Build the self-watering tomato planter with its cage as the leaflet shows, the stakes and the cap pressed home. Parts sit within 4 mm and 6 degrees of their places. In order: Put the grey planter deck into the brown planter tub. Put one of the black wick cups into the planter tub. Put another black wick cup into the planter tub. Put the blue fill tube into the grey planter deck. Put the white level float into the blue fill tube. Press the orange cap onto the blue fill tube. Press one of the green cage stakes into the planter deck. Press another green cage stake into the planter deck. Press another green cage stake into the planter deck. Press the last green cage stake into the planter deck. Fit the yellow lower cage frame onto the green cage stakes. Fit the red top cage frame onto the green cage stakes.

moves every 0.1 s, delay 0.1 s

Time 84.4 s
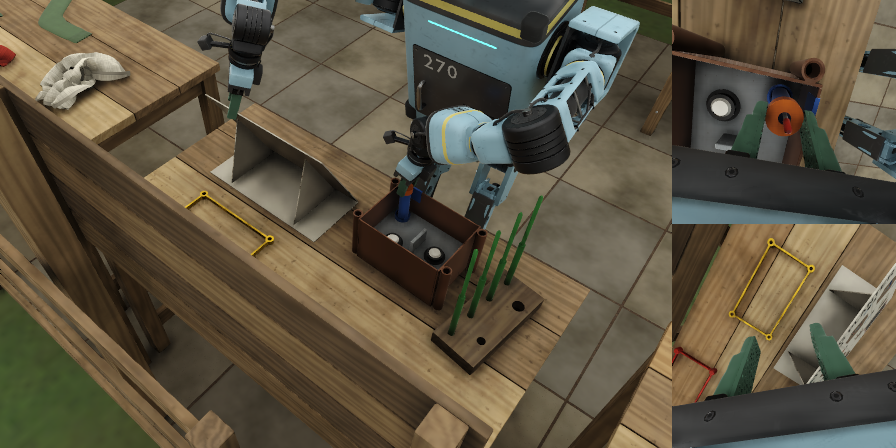C549 R438701513469595498492500600052e452651591 L542755499486598514566499575040e584660438

hold
hold
hold
L500492499
L501483495499501500500
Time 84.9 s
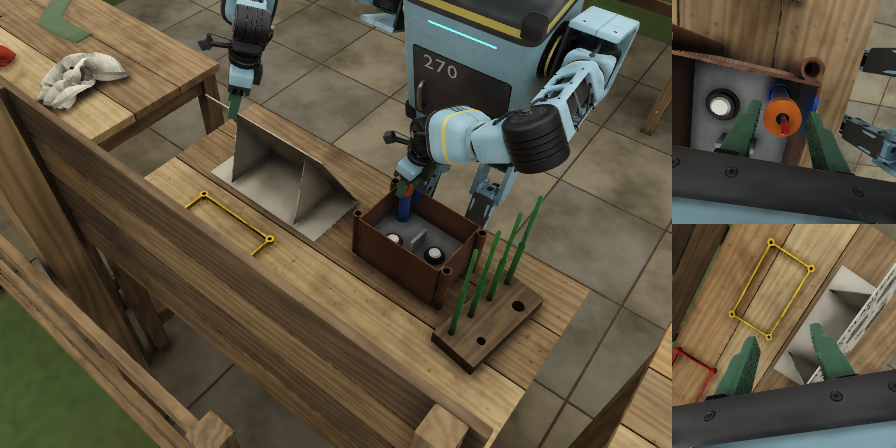C549 R438701513469595498492500600052e452651591 L542755499486598514566499575047e584660438

L504478482498505500500
L508477468498510499500
L511476458498513498500
L513476454497514498500
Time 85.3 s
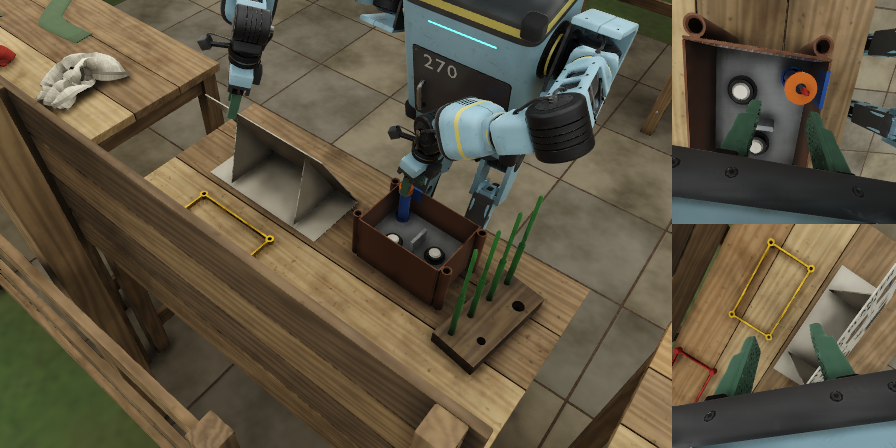C549 R438701514469595498492500600052e452651591 L544745489488598512573500568047e591651435

L513475452496515499500
L513475451496515499500e542484492
L512475451497515498500e540487494
L512475452497515498500e537491496
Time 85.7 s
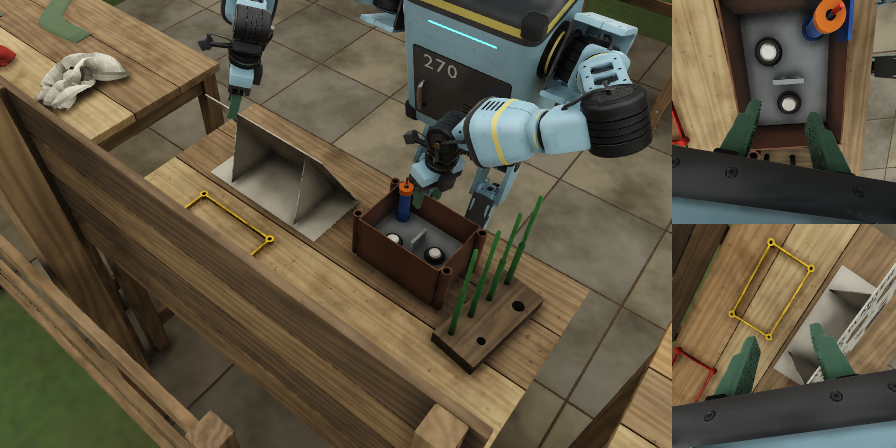C549 R438701514469595498492500600052e452651591 L550734469491599510586502551047e610643430

L512475452497515498500
L512474451496515498500
L513475452496515498500
L512474452497515498500
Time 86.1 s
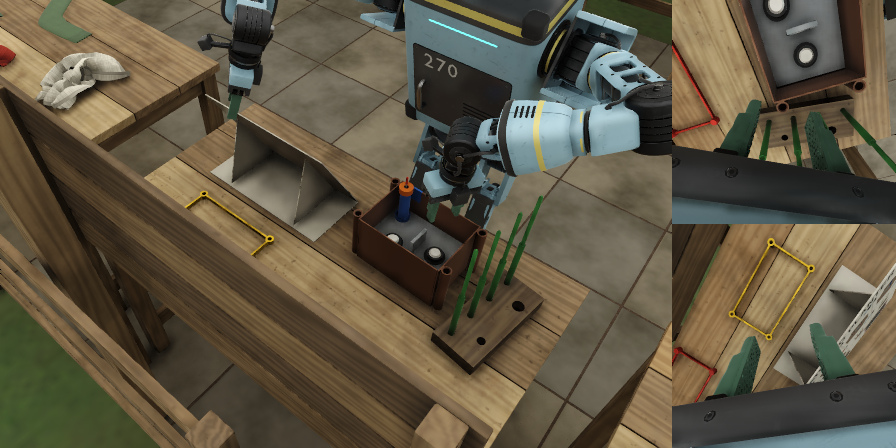C549 R438702513470595498492500600052e452651591 L555724451495600507594502534047e625641428

L512474451497516498500e521497501
L512475451497515499500e517496502
L512476454497514499500e513497502
L511476456496514499500e510497502
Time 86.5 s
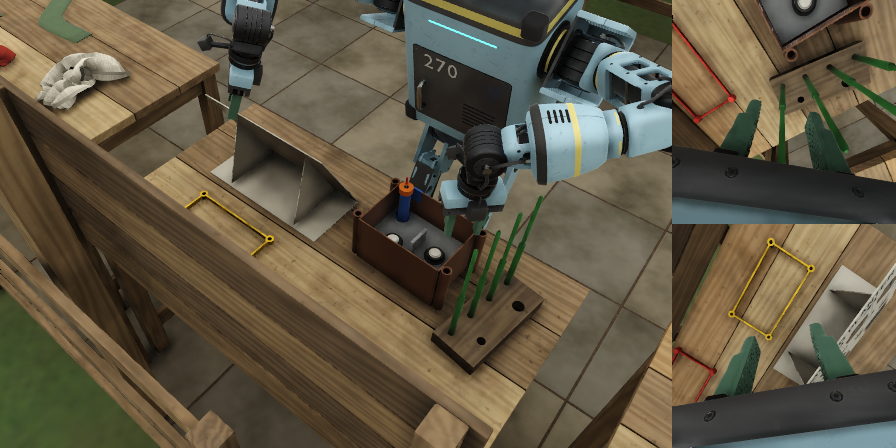C549 R438702513470595498492499600052e452651590 L561711427498600503600502509047e635640429

L508483467497511499500
L505489478498507499500
L502494489
hold
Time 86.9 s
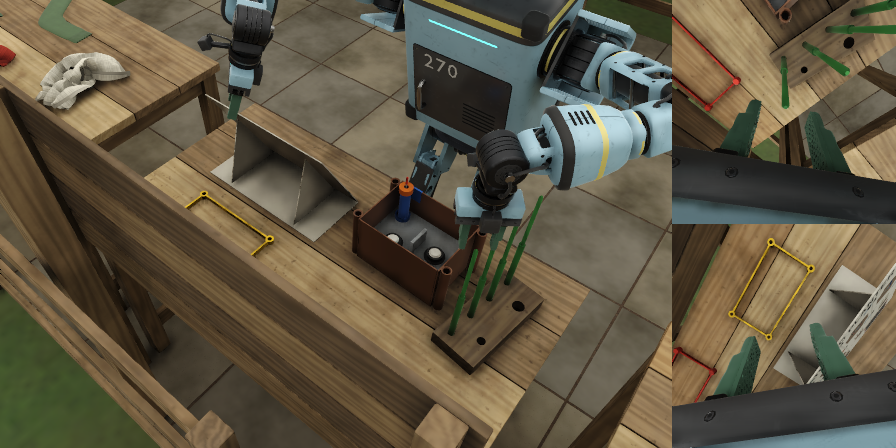C549 R438702513470595498492499600052e452651591 L564705415499600500600501495047e638639429

L500500500
hold
L500501500500501500484
L500507501
L500515502
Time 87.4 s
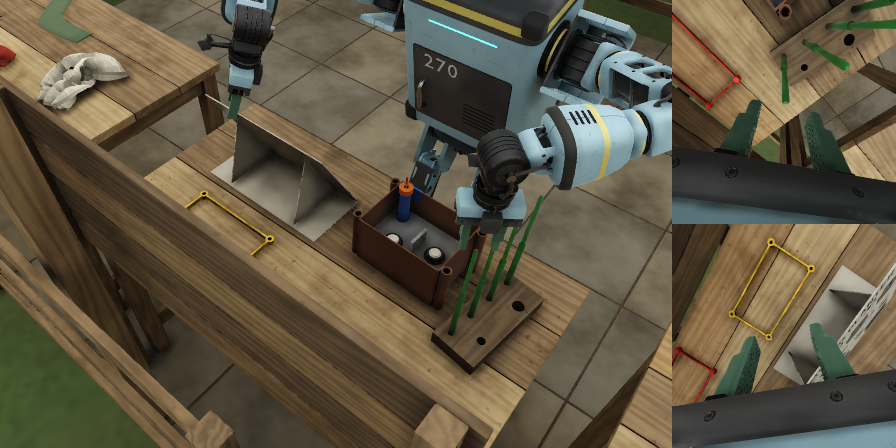C549 R438701513469595498492500600052e452651591 L564705414499600500600501494044e638639429

L500527503500500499500
L500536503e494510496
L500540502
L500538502500501500500e496519494
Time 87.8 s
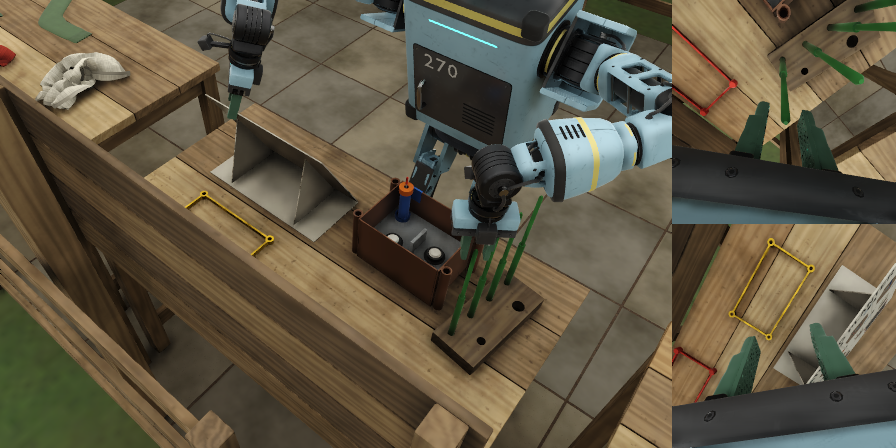C549 R438701514469595498492500600052e452651590 L564713415500600500600500494031e637643428

L500529502e499522494
L500519501
L500509500
hold
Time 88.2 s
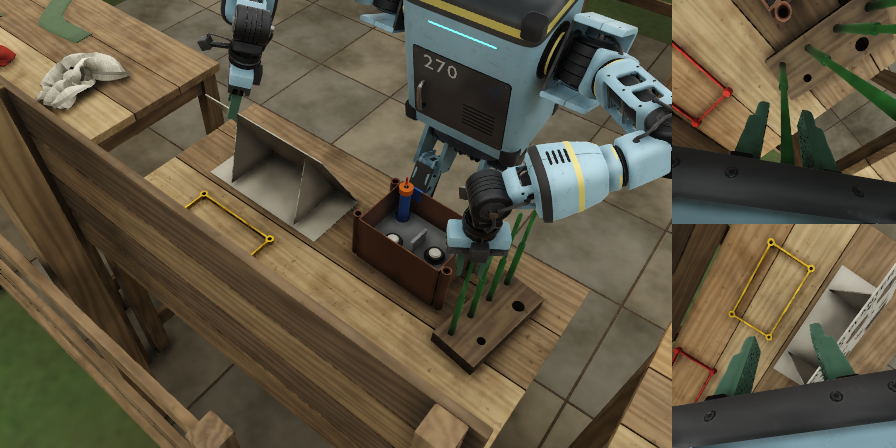C549 R438701513469595498492500600052e452651591 L564728416501600500600499493031e636650425

hold
hold
L501499498500500500469
L501499497
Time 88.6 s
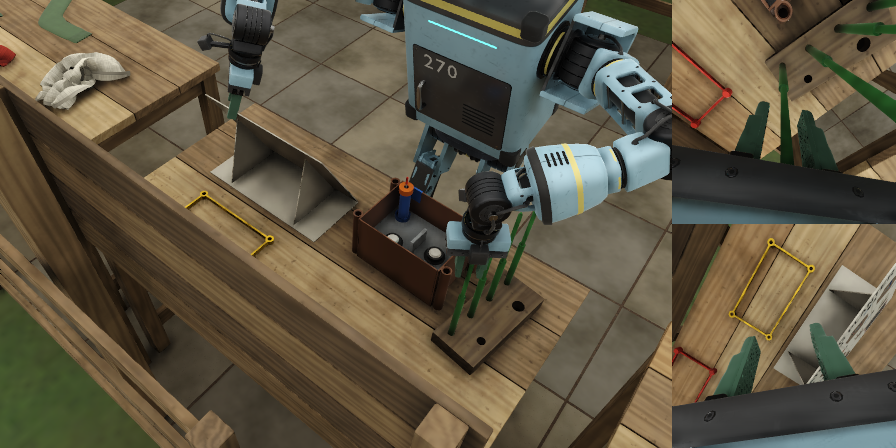C549 R438701514469595498492500600052e452651591 L564729416501600500600499493031e636651425

hold
hold
hold
hold
hold
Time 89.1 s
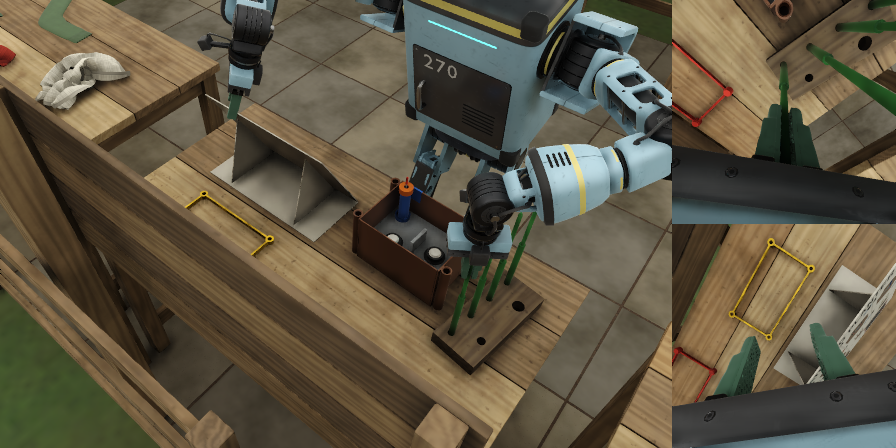C549 R438702513469595498492500600052e452651591 L564729415500600500600500493008e636651425

L501492500
L501481500
L500465501
L498455504e502479506
